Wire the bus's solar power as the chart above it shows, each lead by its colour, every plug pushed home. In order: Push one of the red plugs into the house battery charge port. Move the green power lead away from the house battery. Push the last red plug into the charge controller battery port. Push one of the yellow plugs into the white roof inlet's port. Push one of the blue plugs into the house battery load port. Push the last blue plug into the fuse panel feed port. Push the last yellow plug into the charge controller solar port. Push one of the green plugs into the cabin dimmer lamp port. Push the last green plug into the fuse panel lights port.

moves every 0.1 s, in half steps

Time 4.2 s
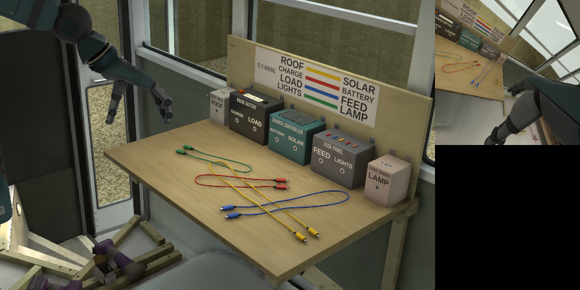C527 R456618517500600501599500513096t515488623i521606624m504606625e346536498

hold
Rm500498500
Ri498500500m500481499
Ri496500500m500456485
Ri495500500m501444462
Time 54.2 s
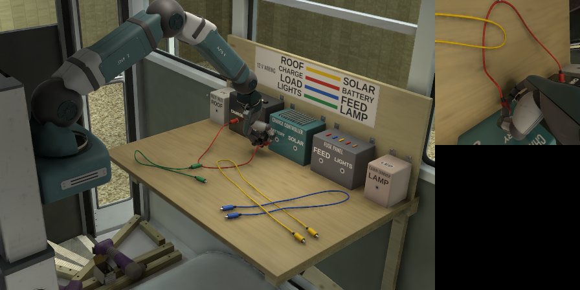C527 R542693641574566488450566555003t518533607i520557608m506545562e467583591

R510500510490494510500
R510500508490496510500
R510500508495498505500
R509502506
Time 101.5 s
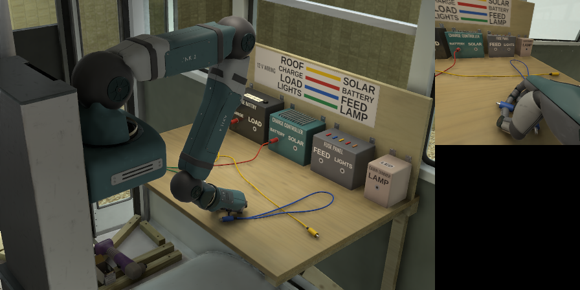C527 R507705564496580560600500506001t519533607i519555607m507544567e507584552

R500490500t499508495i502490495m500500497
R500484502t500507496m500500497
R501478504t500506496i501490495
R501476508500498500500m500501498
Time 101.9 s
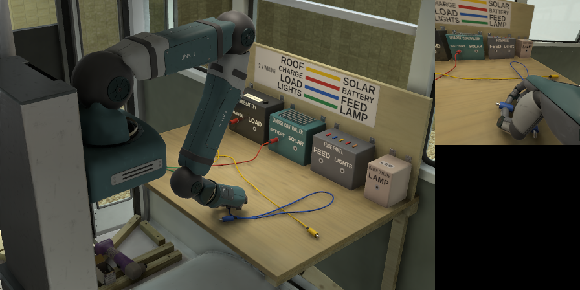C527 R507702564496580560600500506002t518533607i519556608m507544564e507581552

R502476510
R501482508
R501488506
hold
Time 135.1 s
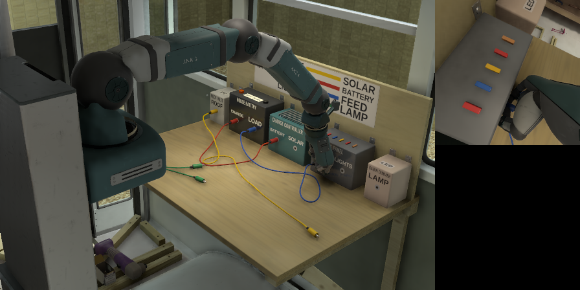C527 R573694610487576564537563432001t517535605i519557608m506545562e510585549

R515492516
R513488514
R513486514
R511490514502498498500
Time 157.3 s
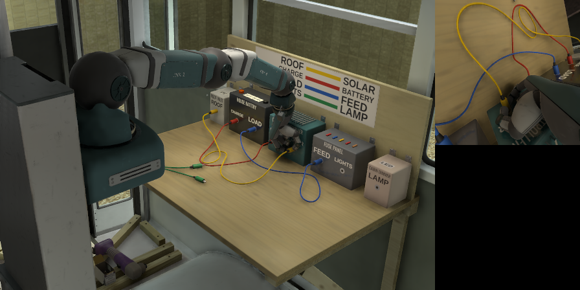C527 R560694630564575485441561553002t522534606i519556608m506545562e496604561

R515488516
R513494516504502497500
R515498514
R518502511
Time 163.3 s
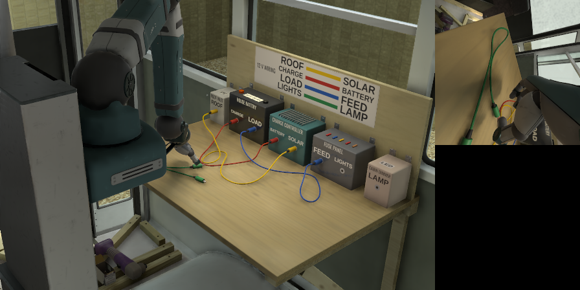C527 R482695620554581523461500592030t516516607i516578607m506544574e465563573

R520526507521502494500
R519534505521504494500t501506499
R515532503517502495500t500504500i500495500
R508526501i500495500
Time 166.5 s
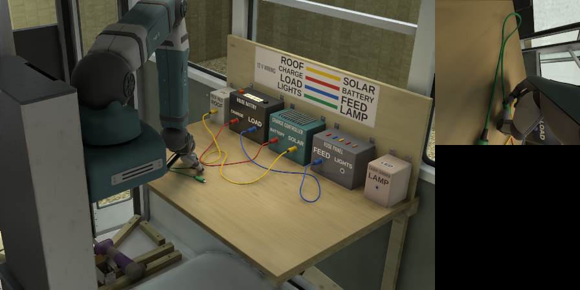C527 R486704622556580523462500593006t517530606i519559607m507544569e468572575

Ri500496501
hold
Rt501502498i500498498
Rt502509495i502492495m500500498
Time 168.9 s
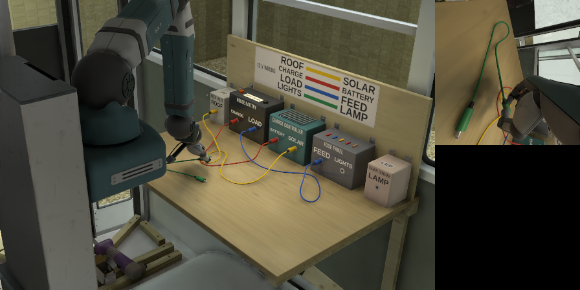C527 R494693616559578519465504593003t517533607i519557608m507545563e471562571

R569470444485502486500
R578472441481500483500t501508495i501491495
R584476438478498482500
R586480437476496482500t501510495i501490494
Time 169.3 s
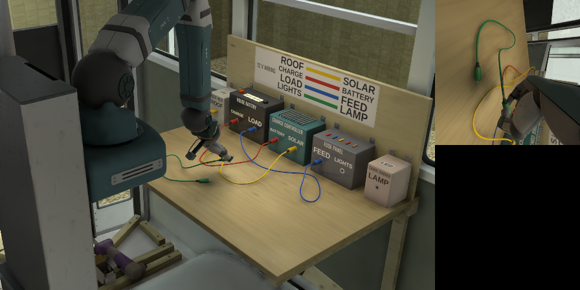C527 R510687603568572509465522591003t517533607i518557608m507545563e480554564

R586484439474494482500t501512493i502488492
R589486441472492483500t502514492i503487491
R593488440471490485500t502515491i503485490
R593492440471488485500t502516491i499485489
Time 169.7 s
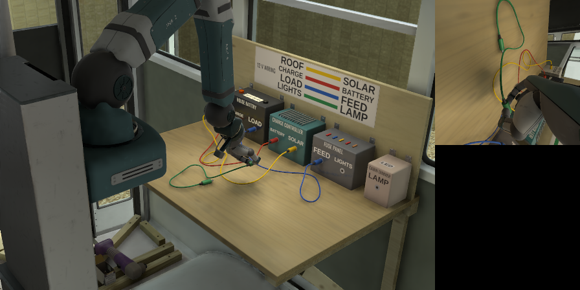C527 R530684590576564500463544582002t517534606i518557608m507545563e489550555

R593494440471488487500t503516491
R593496442472488489500
R595496444472486491500i503484489
R596498446473486495500
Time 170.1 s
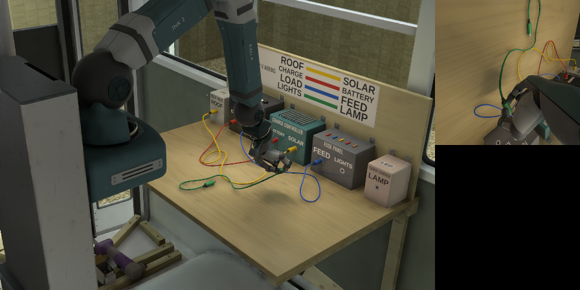C527 R547683580581559496459561568002t518534606i519557608m507545563e499549546

R596502448475488497500
R598504449477488498500
R599506453479488498500
R600510459484490499500
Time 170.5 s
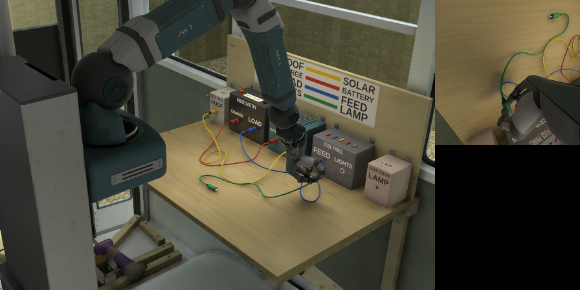C527 R568684569582556494454572552002t518534607i518557608m507545563e507553539

R601512465486494501500
R601518473492500501500
R598522482496504501500
R584524494498504498500
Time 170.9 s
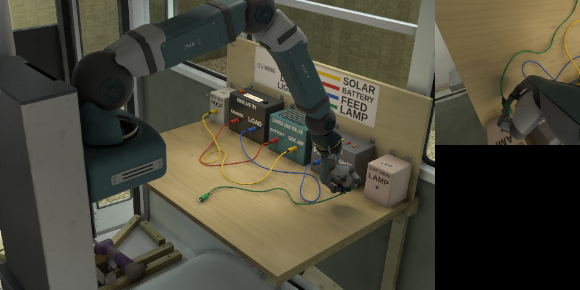C527 R592689563582556490453576546002t518534607i518557608m507545563e516564534

R566524506500504498500
R545522512
R531516515
R516508509t501512494i503487492
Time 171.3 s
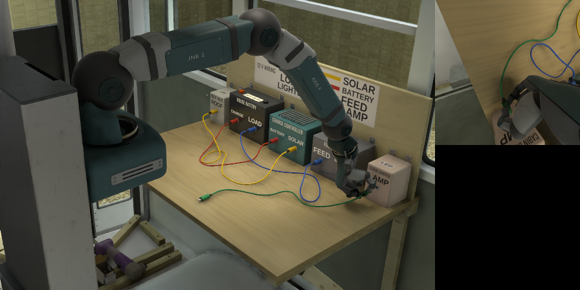C527 R602693566582556489454576547002t518534607i518557608m507545563e519576533

Rt500508496i502491494m500501499
Rt500506497i502492495
hold
hold
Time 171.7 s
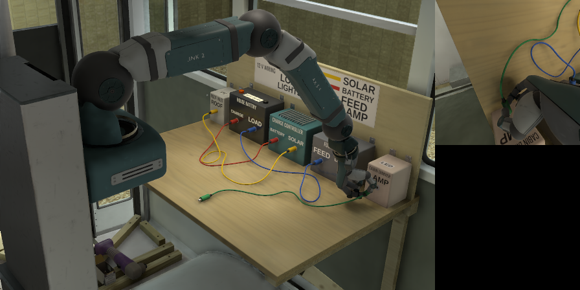C527 R602693566582556489455576547003t518533607i519557608m507546562e519577533

hold
R502500502501502504500
R505498503499506506500
R505498505500508510500
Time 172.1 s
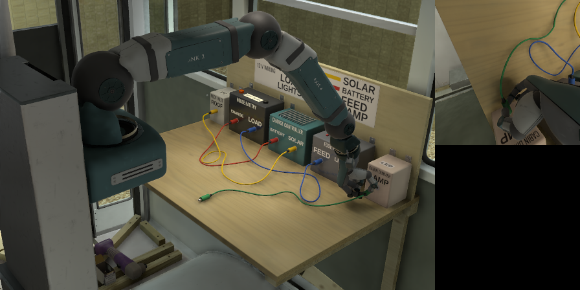C527 R602693566580559487453574548003t518533607i519557608m507546562e519578534

R505498505498508513500
R507496505498510513500
R509496504498510513500
R509498506498506509500
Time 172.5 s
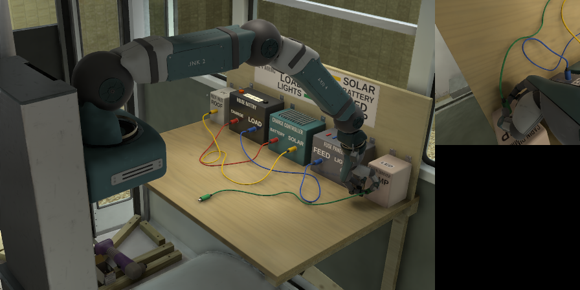C527 R604693567573565481450571550003t518533607i519557608m507546562e520582534

R509500506
R507500507
R505500503
R502502502
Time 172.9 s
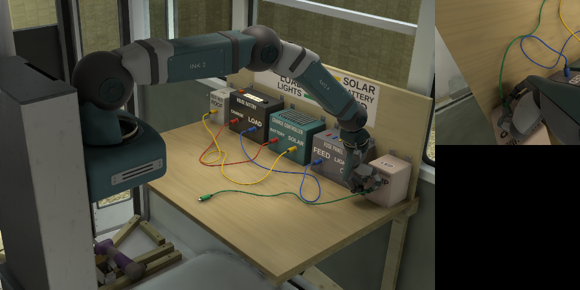C527 R605693568573566480450570550003t518533607i519557608m507546562e520585534

R502504502
R502504502
R502504502
R505500503
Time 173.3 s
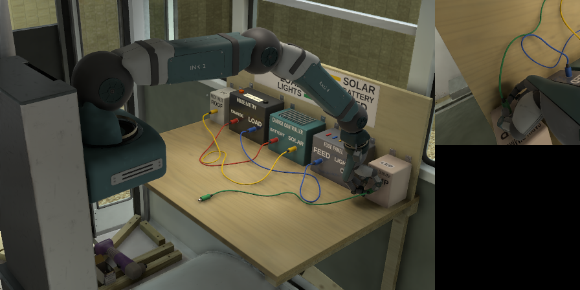C527 R605694568573566480450570550003t518533607i519557608m507546562e520586534

R505498503t499507497i501491495m500499501
R505496503t499509496i501489494
R507496505t500511495i502488493
Rt500513493i503486491
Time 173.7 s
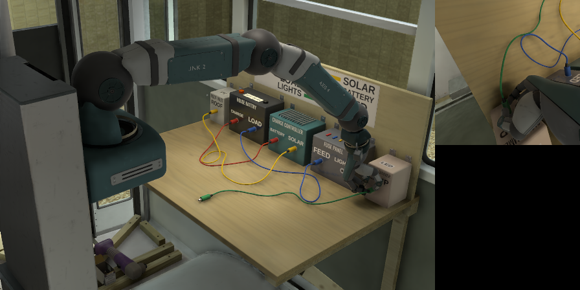C527 R606693569573566480449570550003t518533607i518557608m507545563e520587534

Rt500514492i503485490
Rt501516491i504484489
hold
hold
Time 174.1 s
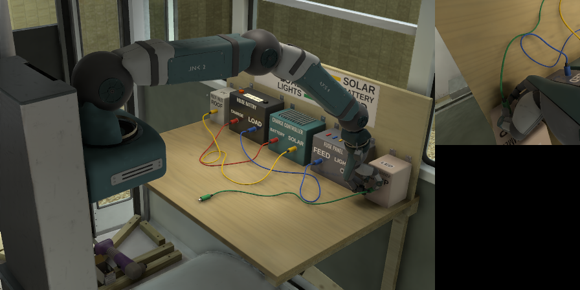C527 R606693569573566480450570550002t518533607i518557607m507545563e520587534

R507498505t501518490i504482487
R510498508
R514496510
R516494511
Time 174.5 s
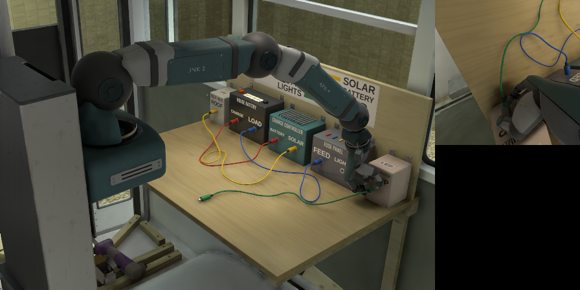C527 R606693569572566480449570550002t520534606i519557607m507545563e520589535

R519492513
R519492513502498498500
R518488511t499519489i503483489
R514486510
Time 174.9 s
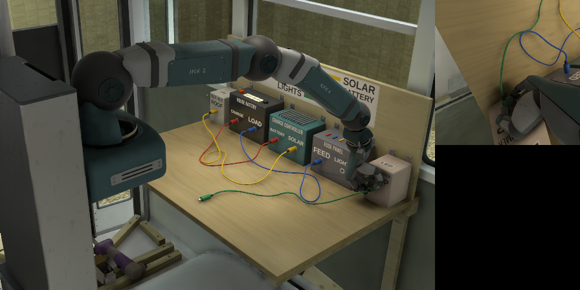C527 R607693570573566481449570549002t522534606i519557607m507545563e520590535

R512488510
R510494510
R510498510
R513500506
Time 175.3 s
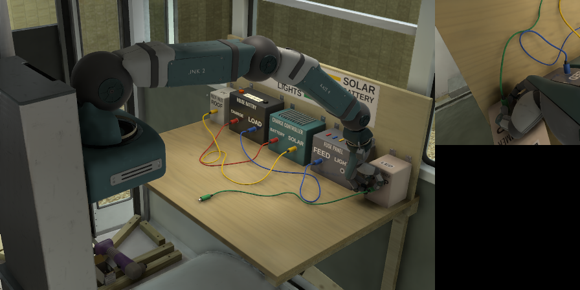C527 R608693571573566481449571549001t522535607i519557607m507545563e520591535

R515496503
R514494501500502500500
R513494504
R509494504
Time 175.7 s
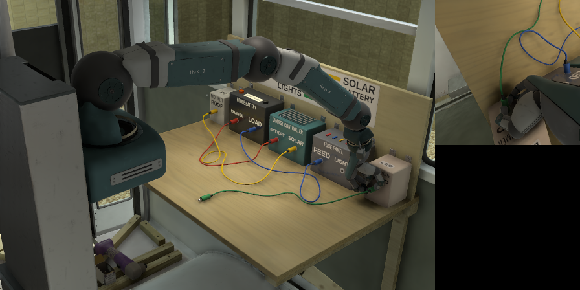C527 R608693571573566481449570549001t522535606i519558607m507545563e520591535

R505494503
R500496500
R497498496
R495500495
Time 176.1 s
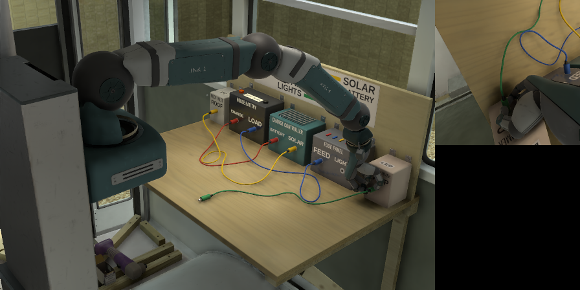C527 R607693570573566481450571550001t521535607i519558608m507545563e520589535

hold
hold
hold
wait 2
R500502498t500510495i502490495
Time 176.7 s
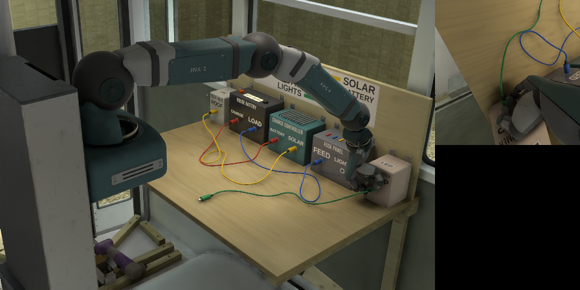C527 R607693570573566481450571550001t520535607i519558608m507545563e520589535

R500502500t501500500i500499500
Rt500498500i499502500
Rt500498500i499502500
R493500493
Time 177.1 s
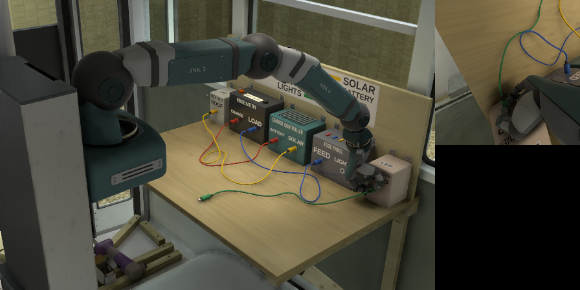C527 R607693570573566481450570550005t521532607i519559608m507545563e520589535

R483500487
R481500483
R483500485
R488500490
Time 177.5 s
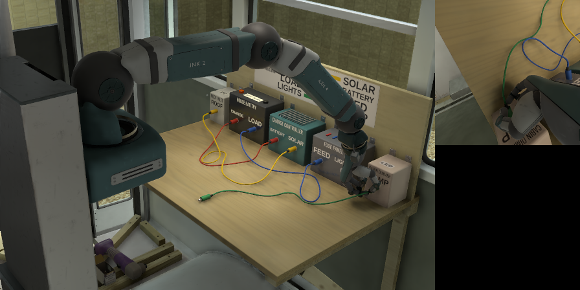C527 R603693567573566480450571550005t520532607i519560608m507545563e520583534

Rt499501500i500501500m500499504
R498500498t498501500m500498507
Rm500499509
Rt498500499i499500499
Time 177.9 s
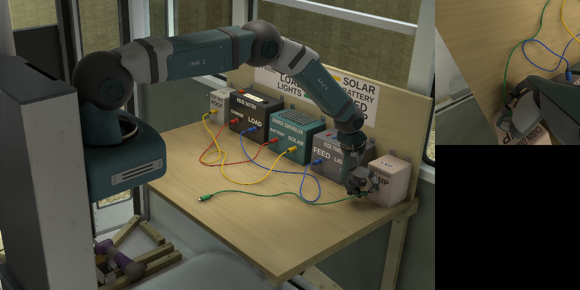C527 R603693566573566480450571550004t519533607i519561608m507543570e520582534

Rm500500504
Rt499505500i500495500m500500503
hold
Rt500504500i501495500
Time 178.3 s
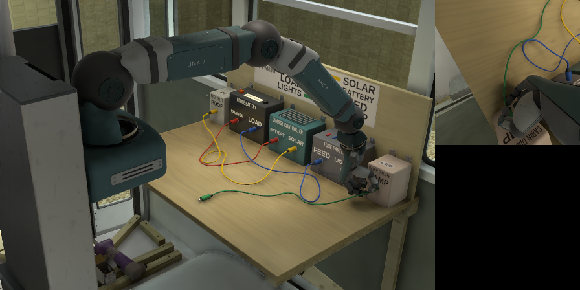C527 R603693566573566480450571550000t518537607i518557608m507543574e520582534

Ri501495500
Rt500497499i500499499
Rt500505496i501492496m500500499
Rt501513492i502486491m500500497
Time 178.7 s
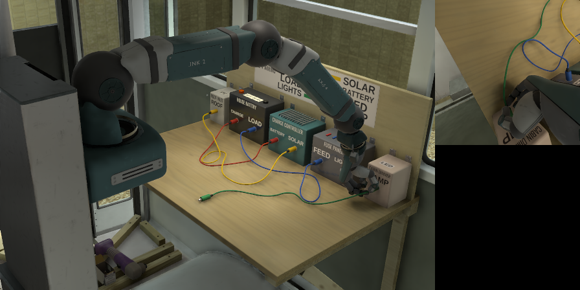C527 R603693566573566480450571550000t518536606i519554608m507543574e520582534

Rt501512494i502488493
Rt501508496i502492496m500500497
Rt501509495i501491495m500500497
Rt500512494i500489494m500500497
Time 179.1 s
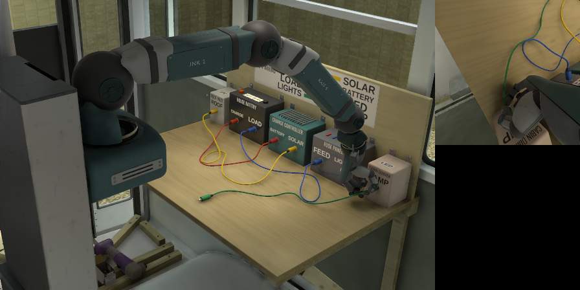C527 R603693566573566480450571550000t519537606i521553608m507543570e520582534

Rt500511494i500490494m500500497
Rt501509495i502491495m500500497
Rm500500497
Rm500500497
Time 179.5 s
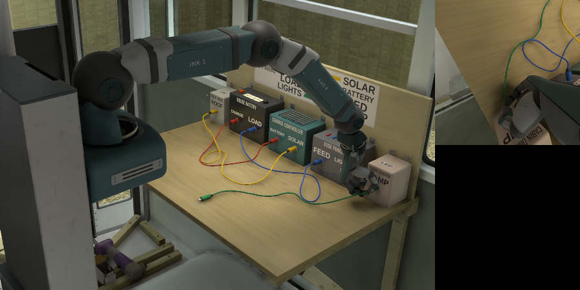C527 R603693566573566480450571550000t518537606i519553608m507543566e520582534

Rt501510495m500500497
hold
R500498502
R505496503498500502500m500501499
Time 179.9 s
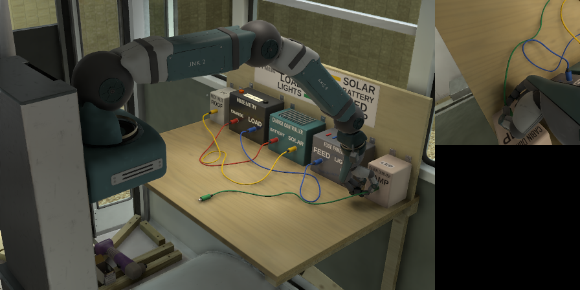C527 R603693566573566480449570550000t518537606i519553608m507543564e520582534

R507494507t501511494i502490494
R510494508498500502500t501513493i502488492m500502499
R514494512t501515492i503487491
R517494513t501516491i503485490
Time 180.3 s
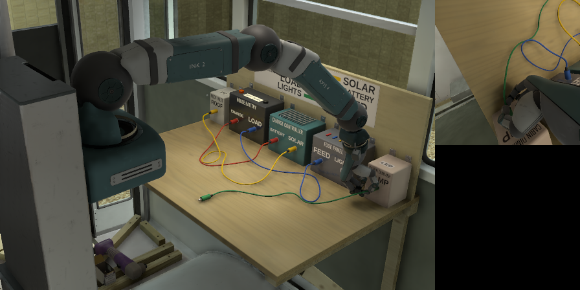C527 R603693567571568479448570549000t519538606i519553608m507545562e520585534

R519494515t501517490i503483488
R524494518502498498500t501519489i504482487
R526490520
hold
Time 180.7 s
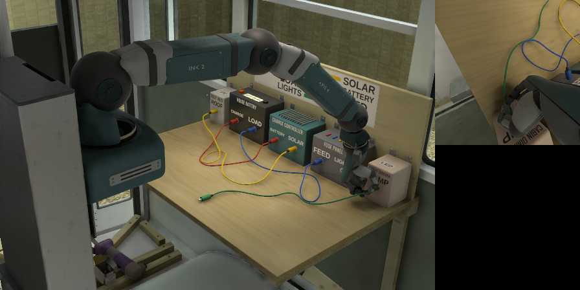C527 R604694567571568480447570548000t520538605i519553607m507545562e520587534

R526486520
R524488522
hold
R524490522
hold
R526490520
R526488520
hold
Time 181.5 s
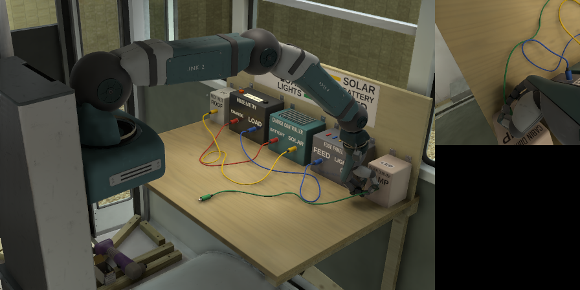C527 R604694567571568480447570548000t520538605i519553607m507545562e520587534

R524488518
R517490515
R512490508
R505492505
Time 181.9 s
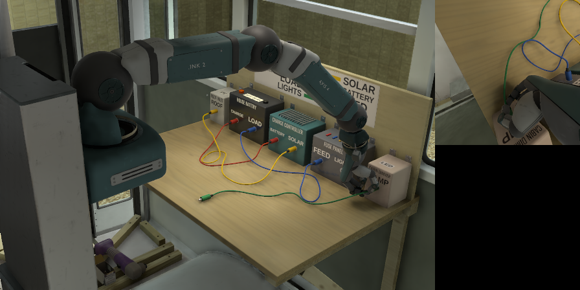C527 R603693567571567480448570548000t520538605i519553608m507545562e520585534

R500494502
R500494500
R502496500500502500500
hold
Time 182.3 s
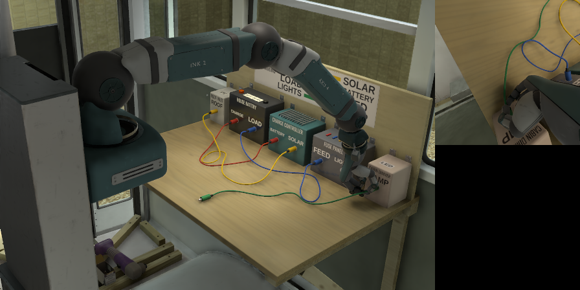C527 R603693567571567480448570549000t519538606i519553608m507545562e520583534

hold
hold
Rt501515491i504485489m500499501
Rt499502499i501500496m500499505
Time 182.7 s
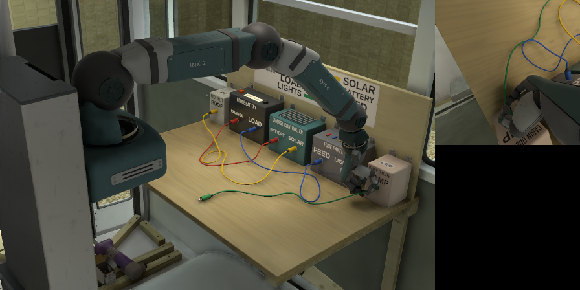C527 R603693566571567480448570549000t519538606i519553608m507545563e520583534

Rt498485501i498517499m499498508
R498498502t497479502i498521499m499499510
R498500502t496478501i496524500
Rt497487501i498513500m500500504
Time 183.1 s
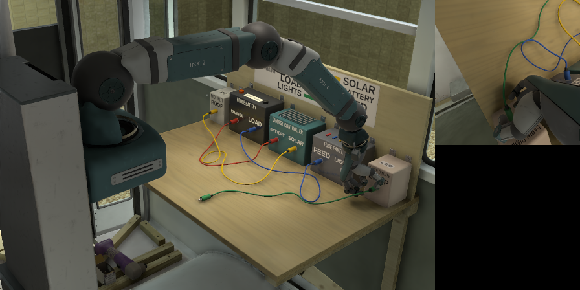C527 R603693567571567480448570549027t516518607i516576607m506543573e520583534

Rt499495499i499505500
Rt501499500
hold
hold
R488494502500498500500
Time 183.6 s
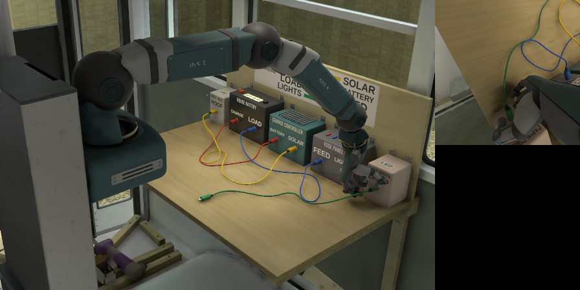C527 R603693567571567480448570549030t516515607i516578607m506543574e520583534

R469482506500496500500
R445472508502498498500
R420468509506502497500
R406470509509508496500
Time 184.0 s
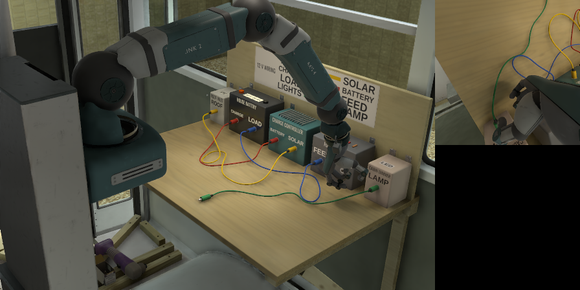C527 R592688568573566482449570550030t516515607i516578607m506543574e516569536

R400476508513512494500
R396480507515514493500
R395482505517516495500
R396486507520516496500
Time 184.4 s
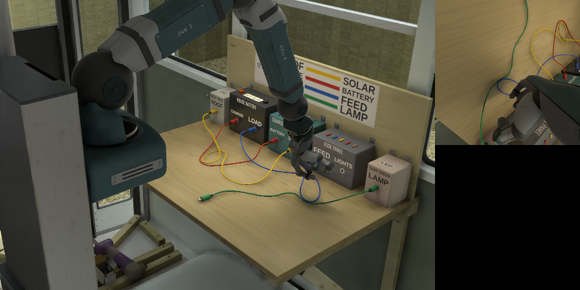C527 R567682570574564482460565565030t516515607i516578607m506543574e507553538

R396490507522516496500
R395492505524516498500
R395492505524516498500
R395494505526514499500
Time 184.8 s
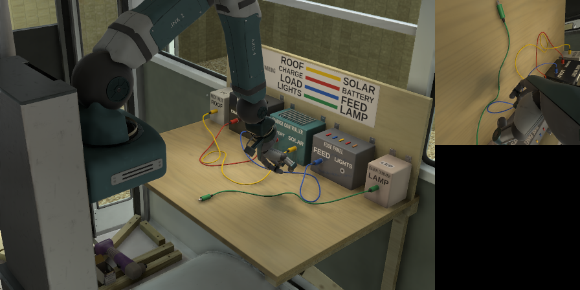C527 R544680571574566485470552580030t516515607i516578607m506543574e499544542

R395496505527514501500
R396500507527512503500
R396502507527508503500
R395506505527504503500
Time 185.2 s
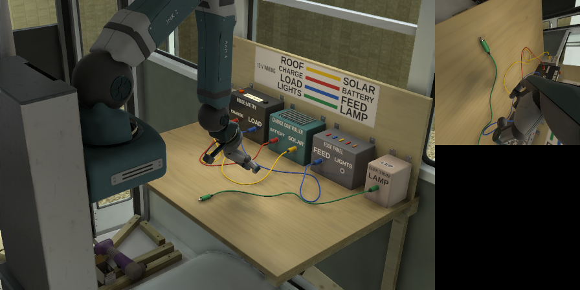C527 R521680572572569493476534591030t516515607i516578607m506543574e492543548

R395510505525502505500
R397516505523498506500
R398522507521494506500
R405532505516490507500
